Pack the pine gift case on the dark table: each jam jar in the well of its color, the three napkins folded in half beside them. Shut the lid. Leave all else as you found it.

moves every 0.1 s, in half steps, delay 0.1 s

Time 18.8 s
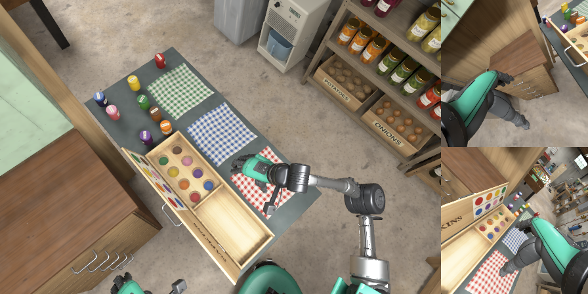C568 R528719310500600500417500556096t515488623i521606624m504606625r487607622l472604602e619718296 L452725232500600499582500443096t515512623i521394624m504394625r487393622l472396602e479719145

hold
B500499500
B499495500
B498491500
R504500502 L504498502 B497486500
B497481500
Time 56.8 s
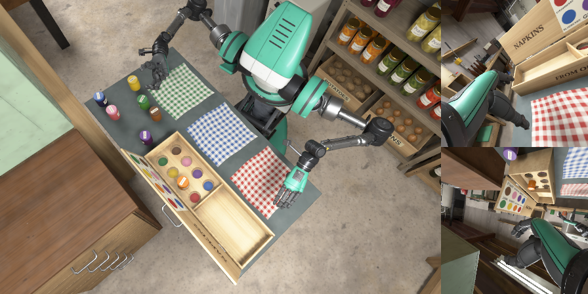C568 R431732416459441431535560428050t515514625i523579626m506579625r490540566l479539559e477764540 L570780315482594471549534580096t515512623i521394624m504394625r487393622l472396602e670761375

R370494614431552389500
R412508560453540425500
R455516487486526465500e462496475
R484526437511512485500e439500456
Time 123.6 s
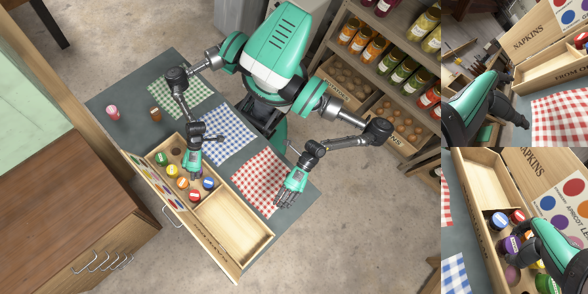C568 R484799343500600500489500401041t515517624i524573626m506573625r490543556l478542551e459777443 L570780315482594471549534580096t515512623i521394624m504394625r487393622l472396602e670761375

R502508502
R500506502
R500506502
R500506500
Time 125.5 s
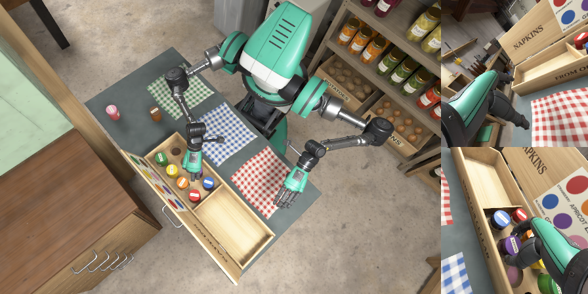C568 R484801343500600500489500401046t514514625i524575626m506575625r490543556l478542551e458778443 L570780315482594471549534580096t515512623i521394624m504394625r487393622l472396602e670761375

hold
Rt500501500i500502500m500502500r500498502l500499502
R500498504t500503500r500499504l500499503
Rr500498507l501497504
R500500504t501502500l501498505
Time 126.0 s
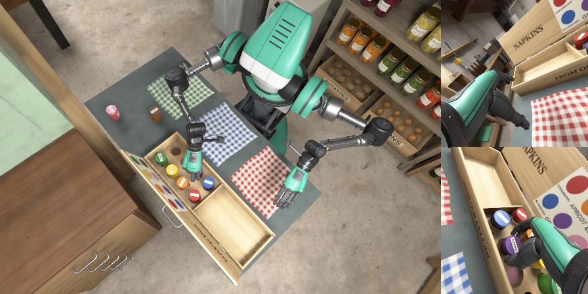C568 R484801343500600500489500401050t514513625i524578626m506579626r490542559l478541553e458779443 L570780315482594471549534580096t515512623i521394624m504394625r487393622l472396602e670761375

Rr500500504l500500503
R500496500r500500502l500500503
R502490500r500500502l500500503
R502482500l501500502
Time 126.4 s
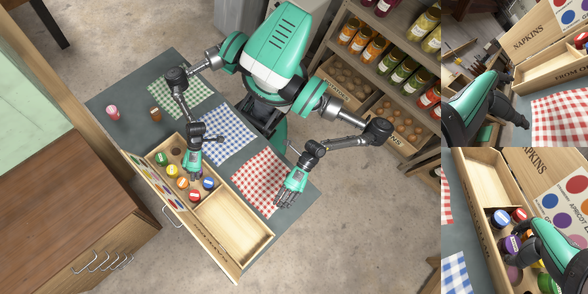C568 R484801343500600500489500401049t515514625i524578626m506579626r490541563l478540557e458779443 L570780315482594471549534580096t515512623i521394624m504394625r487393622l472396602e670761375

R500474500r500500502l501500502
R500466500r500499501
R500468500
R500480502
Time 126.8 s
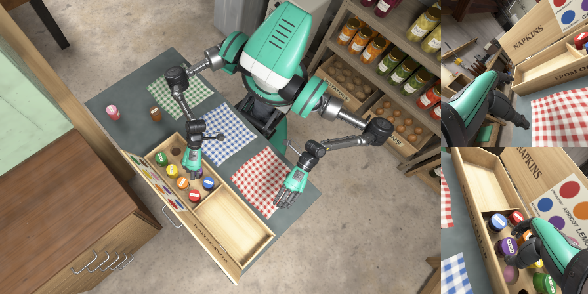C568 R484795343500600500489499401049t515514625i524579626m506579626r490540566l479539560e459776442 L570780315482594471549534580096t515512623i521394624m504394625r487393622l472396602e670761375

hold
hold
hold
R502488504t500496500i500505500m500504500
R501476508t500491500i500510500m500510500
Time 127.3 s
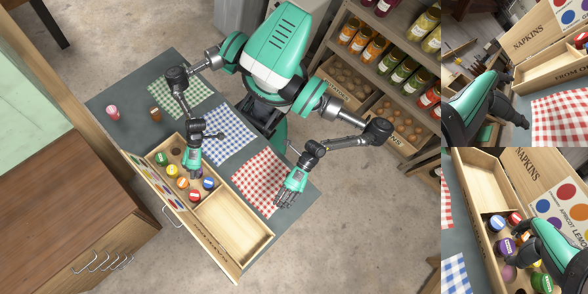C568 R484794343500600500489500401049t515514625i524579626m506579626r490540566l479539560e459775442 L570780315482594471549534580096t515512623i521394624m504394625r487393622l472396602e670761375

R493460518500502500500t500491500i500510500
R480456529500504500500
R453468543500510500500t500497500
R430486554500514498500e472496554
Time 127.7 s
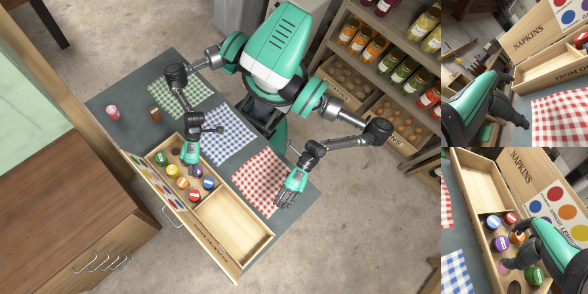C568 R483787347499600499487499401067t515506625i524589626m506588626r490540566l479539560e458773444 L570780315482594471549534580096t515512623i521394624m504394625r487393622l472396602e670761375

R418498557502516498500e470500566
R416498559500516500500
R416500557500516500500
R418498557502516500500
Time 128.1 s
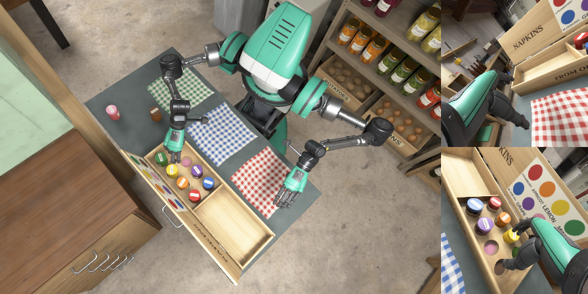C568 R464785360500600499475499403069t515504625i524589626m506589626r490540566l479539560e451773456 L570780315482594471549534580096t515512623i521394624m504394625r487393622l472396602e670761375

R418500557502516500500
R418498557500516500500
R416500557500516500500
R416500559500516500500e494494556
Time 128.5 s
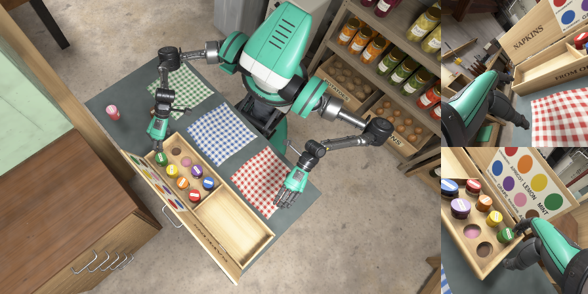C568 R446785372500600499464500407069t515504625i524589626m506589626r490540566l479539560e448774469 L570780315482594471549534580096t515512623i521394624m504394625r487393622l472396602e670761375

R418500559502516500500e496492554
R418498557500516500500
R418500557500516500500
R418500557500516500500
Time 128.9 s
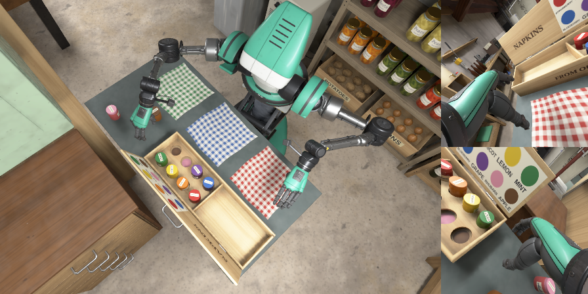C568 R429785384500600500453500412069t515504625i524589626m506589626r490540566l479539560e447773480 L570780315482594471549534580096t515512623i521394624m504394625r487393622l472396602e670761375

R418500557500516500500
R418498557500516500500
R418498557502518502500
R416500559502518502500
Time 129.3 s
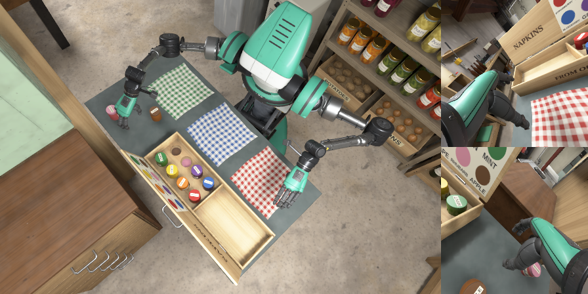C568 R411785396501600499443500418069t515504625i524589626m506589626r490540566l479539560e448773488 L570780315482594471549534580096t515512623i521394624m504394625r487393622l472396602e670761375

R418500557500516500500e503490520
R418500557500516500500
R418500557500516500500
R422510555500516502500
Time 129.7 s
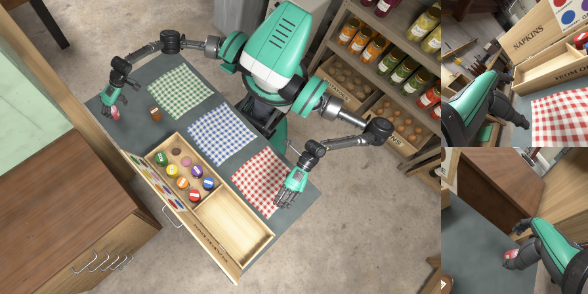C568 R393785408501600500433501426069t515504625i524589626m506589626r490540566l479539560e448772492 L570780315482594471549534580096t515512623i521394624m504394625r487393622l472396602e671761376

R439538542500512502500
R460566527500508502500
R479572515
R494562506
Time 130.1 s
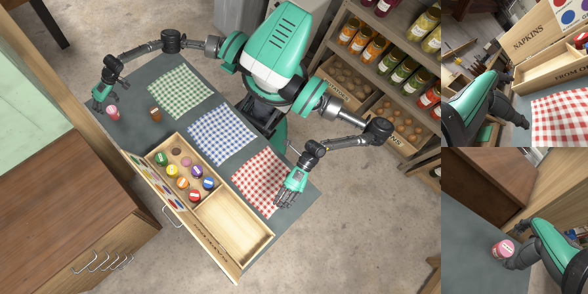C568 R382795415500600500428500431069t515504625i524589626m506589626r490540566l479539560e449773494 L570780315482594471549534580096t515512623i521394624m504394625r487393622l472396602e671761375

R500542500
R502526498
hold
R502502500
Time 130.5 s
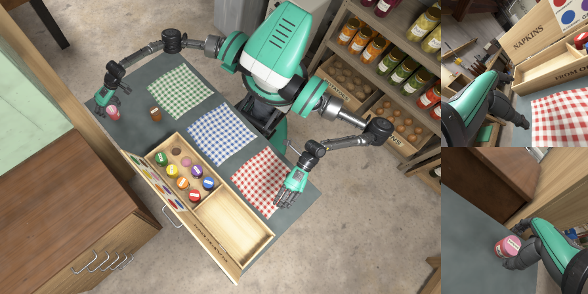C568 R381803416500600500428500431069t515504625i524589626m506589626r490540566l479539560e449776497 L570780315482594471549534580096t515512623i521394624m504394625r487393622l472396602e670761375

hold
R500500500
Rt500502500i500498500m500497500
Rt500508500i500493500m500492500
Rt500511500i500489500m500488500
Rt500511500i500489500m500488500
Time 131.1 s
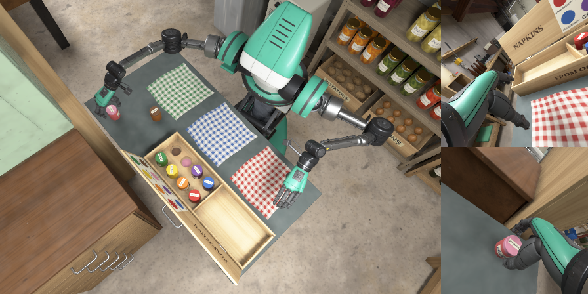C568 R381803415500600500427500431068t515505625i524588626m506587626r490540566l479539560e449776497 L570780315482594471549534580096t515512623i521394624m504394625r487393622l472396602e670761375

Rt500510500i500489500m500488500
Rt500510500i500495500m500494500
Rt500497500i500494500m500500499
Rt500503499i500497499m500497498
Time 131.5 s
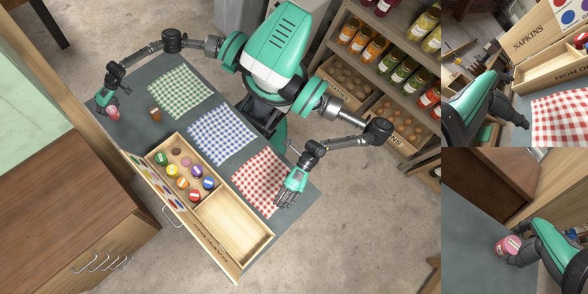C568 R381803415500600500427500431044t515516625i524575626m506574626r490540566l479539560e449776497 L570780315482594471549534580096t515512623i521394624m504394625r487393622l472396602e670761375

Rt500511498i499494499m500492498r500501498l500500498
Rt501521496i499492498m500489497r500500497
Rt502521496i499491498l501500497
Rt502522496i499490498m500489497r500500497
Rr500500497l501501497
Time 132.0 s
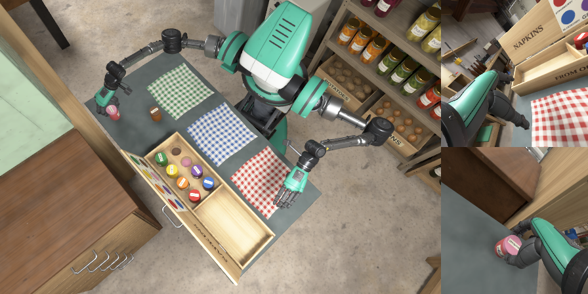C568 R381804415500600500428500431042t515516624i524573625m506573625r490540563l479539558e449776497 L570780315482594471549534580096t515512623i521394624m504394625r487393622l472396602e670761375

Rt501521496i499490498
Rr500500497l500500498
R500496502l500500498
R500486502
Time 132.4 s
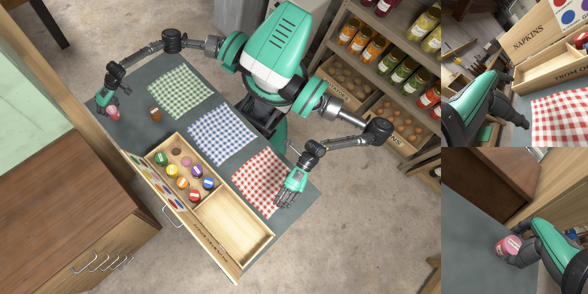C568 R381804415500600500427500431041t515516624i524573625m506573625r490540561l479540555e449776497 L570780315482594471549534580096t515512623i521394624m504394625r487393622l472396602e670761375

R500472500r500501498l500501498
R502452500
R502432500
R504412498r499501498l500501499e494474474
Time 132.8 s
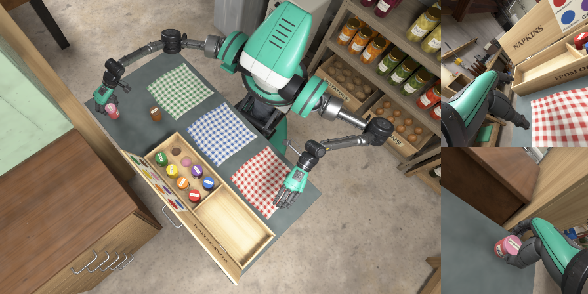C568 R381798416500600500427500431041t515516624i524573625m506573625r490541558l479540553e449775496 L570780315482594471549534580096t515512623i521394624m504394625r487393622l472396602e670761375

R511406493500498500500e494468470
R538426476500492500500
R565458458502486500500r500502499l500501499
R582482445502482500500
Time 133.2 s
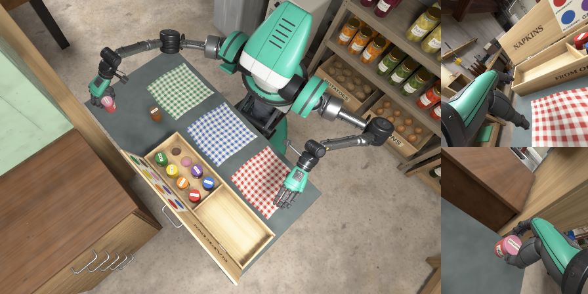C568 R384781414500600499429500430041t515516624i524573625m506573625r490542556l478541552e448770490 L570780315482594471549534580096t515512623i521394624m504394625r487393622l472396602e670761375

R586492444500480500500
R586498444500480498500
R588498444500480498500
R588498442500480500500e497498480
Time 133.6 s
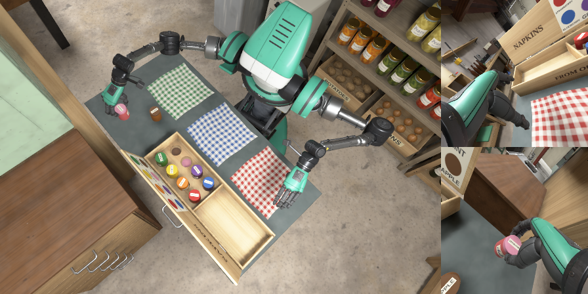C568 R400779403500600500438500421041t515516624i524573625m506573625r490543556l478542551e448771488 L570780315482594471549534580096t515512623i521394624m504394625r487393622l472396602e670761375

R588498442500482500500
R586496442500482498500
R586496442500480498500
R588498444500480500500
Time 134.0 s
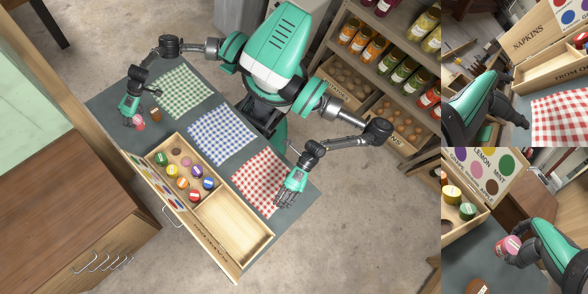C568 R421779390500600501451501413041t515516624i524573625m506573625r490543556l478542551e447771483 L570780315482594471549534580096t515512623i521394624m504394625r487393622l472396602e670761375

R588500444498480500500
R588498442498480500500e503498456
R586498442500480500500e505494450
R586496444500480500500e508496446
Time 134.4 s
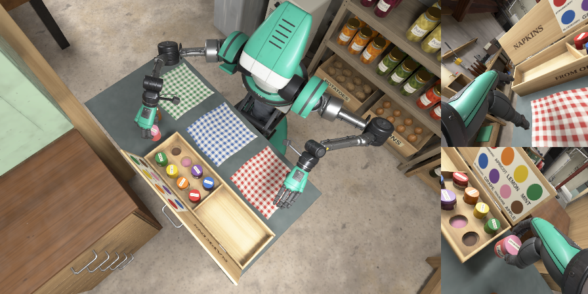C568 R439779377500600500465500406041t515516624i524573625m506573625r490543556l478542551e448772474 L570780315482594471549534580096t515512623i521394624m504394625r487393622l472396602e670761375

R588498444500480498500e510498443
R588498444500482498500e512498443
R584502443500482500500e516498441
R576520449500484500500e515506453
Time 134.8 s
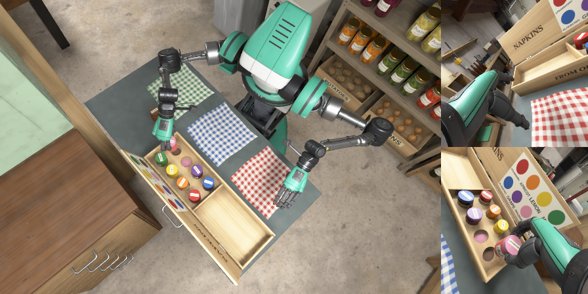C568 R458779365500600501478501402041t515516624i524573625m506573625r490543556l478542551e450771462 L570780315482594471549534580096t515512623i521394624m504394625r487393622l472396602e670761375

R563540460500486500500
R536556478500492500500
R511554493498496500500
R500544500
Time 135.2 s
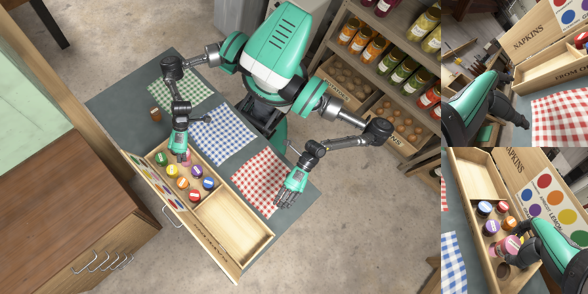C568 R471786357500600501488501401041t515516624i524573625m506573625r490543556l478542551e452773454 L570780315482594471549534580096t515512623i521394624m504394625r487393622l472396602e670761375

R500526502
R500510500
hold
hold
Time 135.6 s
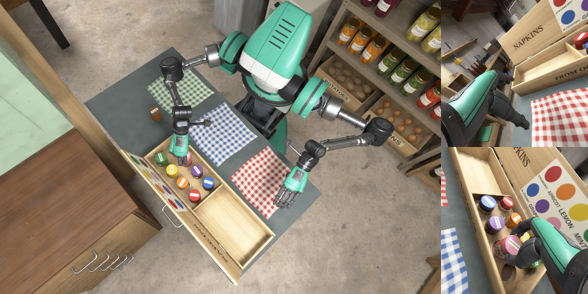C568 R471793357500600501489501401041t515516624i524573625m506573625r490543556l478542551e452777456 L570780315482594471549534580096t515512623i521394624m504394625r487393622l472396602e670761375

R500498502
hold
R502502500
R504506500
R504510500
R502510500
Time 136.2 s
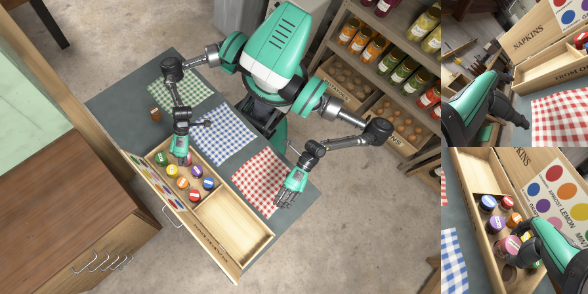C568 R471794357500600501489501401041t515516624i524573625m506573625r490543556l478542551e452777456 L570780315482594471549534580096t515512623i521394624m504394625r487393622l472396602e670761375

R500510500
R500508500
R500510500
R502510500
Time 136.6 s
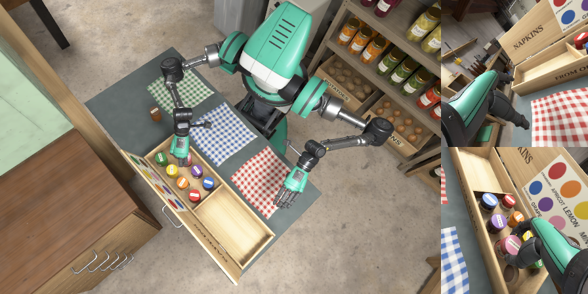C568 R471797356500600501489501401041t515516624i524573625m506573625r490543556l478542551e452779456 L570780315482594471549534580096t515512623i521394624m504394625r487393622l472396602e670761375

R502510502
R500494500
Rt503521496
hold
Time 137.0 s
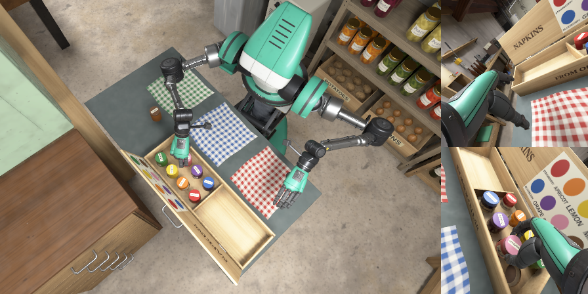C568 R471798356500600501489501401041t515516624i524573625m506573625r490543556l478542551e452779457 L570780315482594471549534580096t515512623i521394624m504394625r487393622l472396602e670761375

hold
hold
hold
hold
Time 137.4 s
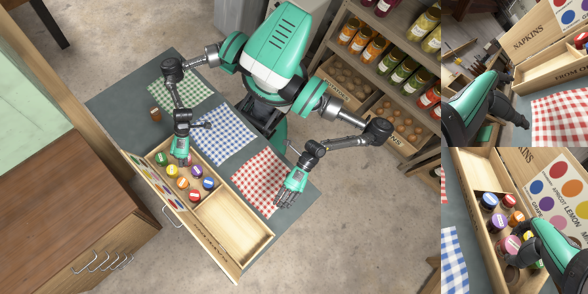C568 R471798356500600501489501401041t516516624i524573625m506573625r490543556l478542551e452779456 L570780315482594471549534580096t515512623i521394624m504394625r487393622l472396602e670761375

hold
R502498498
R502502498t500522496
R500504500
R500506502
R500506502
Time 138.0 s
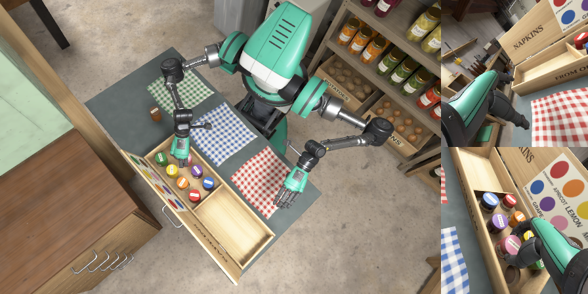C568 R472798356500600501489501401041t516516624i524573625m506573625r490543556l478542551e452779456 L570780315482594471549534580096t515512623i521394624m504394625r487393622l472396602e670761375

R500508500
R500508500
R500506500
R500506502
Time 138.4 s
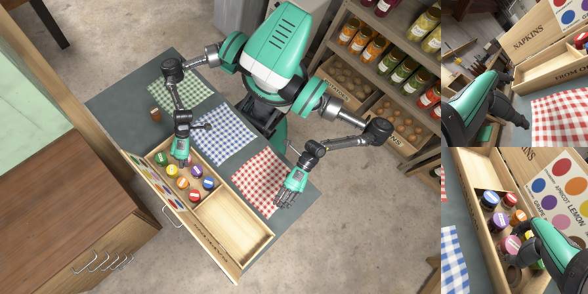C568 R472800356500600501489501401041t516516624i524573625m506573625r490543556l478542551e452780457 L570780315482594471549534580096t515512623i521394624m504394625r487393622l472396602e670761375

R500506502
R500506500
R502504500
R502506500
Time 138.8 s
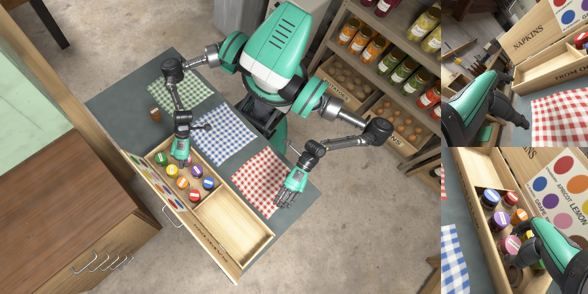C568 R471802356500600500489500401041t516516624i524573625m506573625r490543556l478542551e452781457 L570780315482594471549534580096t515512623i521394624m504394625r487393622l472396602e670761375

R500498500
hold
hold
hold
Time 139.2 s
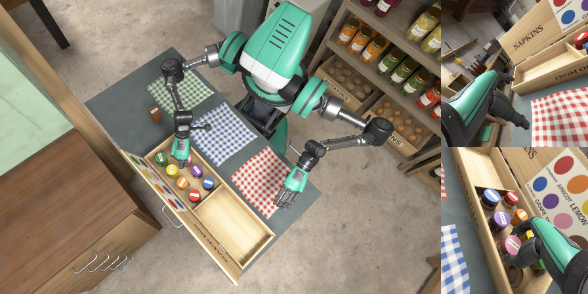C568 R472802356500600501489501401041t515516624i524573625m506573625r490543556l478542551e452781457 L570780315482594471549534580096t515512623i521394624m504394625r487393622l472396602e670761375

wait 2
R500500500t501519497i498491499m500491498
Rt500508499i499496499m500496499
Rt500499500i500501500m500501500
Rt500499500m500501500
Rt500499500i500502500m500502500
Rt500499500i500503500m500502500
Rt500498500i500503500m500503500
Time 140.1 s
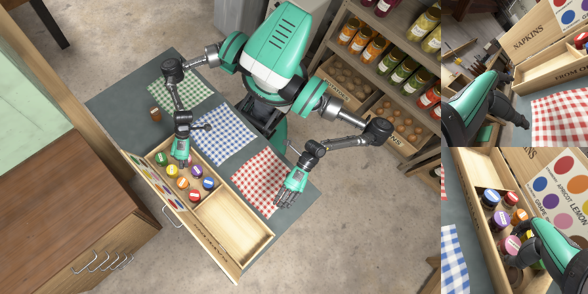C568 R472802356500600500489500401045t515513625i524574625m506574625r490543556l478542551e452781457 L570780315482594471549534580096t515512623i521394624m504394625r487393622l472396602e670761375

Rt500497500
Rt500499500i500502500m500503500r500499501l500499501
R502500502t500502500i500502500r500499502l501498504
R502500504r500498506l500499503
R500498504t500503500r500499504l501498505
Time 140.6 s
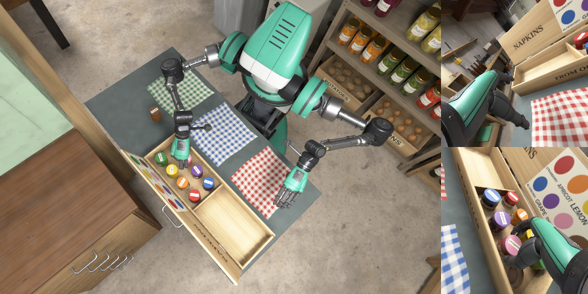C568 R472802356500600501489501401051t515512625i524578625m506578625r490542557l478541552e452781457 L570780315482594471549534580096t515512623i521394624m504394625r487393622l472396602e670761375

Rr500499507l500499503
Rr500499505l500500503
R500496500r500499504l500500502
R500488500
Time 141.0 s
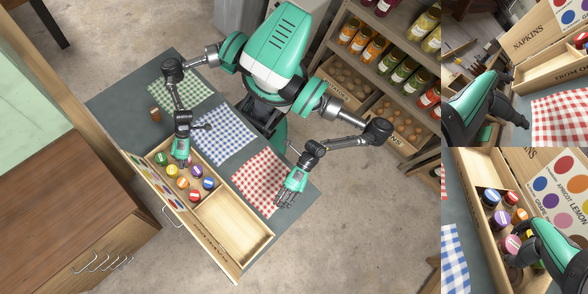C568 R472802357500600501489501401049t516514625i524578625m506579625r490541564l478540557e452781457 L570780315482594471549534580096t515512623i521394624m504394625r487393622l472396602e670761375

R502478502r500500501l501500501
R502468502l501500501
R500464500
R500472500
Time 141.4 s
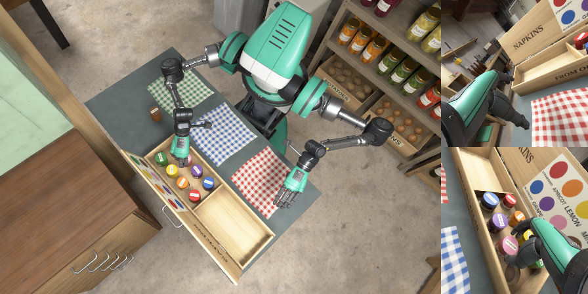C568 R472797357500600500489500401049t516514625i524578625m506579625r490540566l479540558e452779457 L570780315482594471549534580096t515512623i521394624m504394625r487393622l472396602e670761375

Rl500499501
hold
hold
hold
R500488504t499499500i499502500m500502500
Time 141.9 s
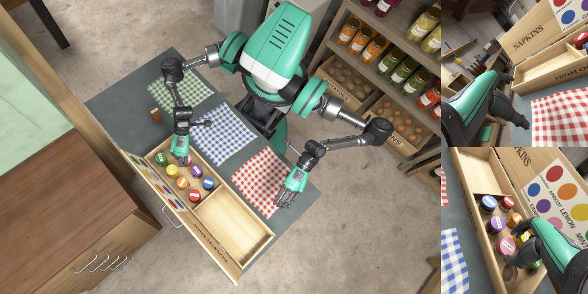C568 R472794357500600500489500401049t516514625i524578625m506579625r490540566l479539559e452778456 L570780315482594471549534580096t515512623i521394624m504394625r487393622l472396602e670761375

R499476510t499493500i499507500m500507500
R497460520500502500500t500490500i500510500m500510500
R488454531500504500500
R471466552500508500500
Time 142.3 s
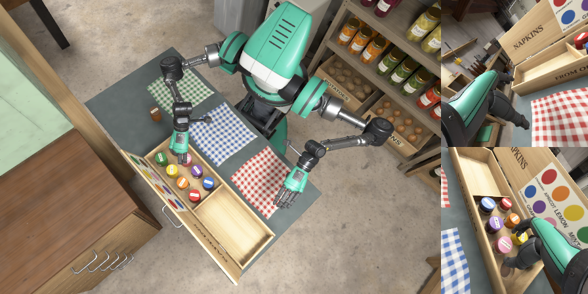C568 R471790359500600501488501401060t515509625i524584625m506584626r490540566l479539559e452776456 L570780315482594471549534580096t515512623i521394624m504394625r487393622l472396602e670761375

R453486573500512500500
R444496583500516500500e482498585
R442500582500516500500e486494589
R443498580500516500500
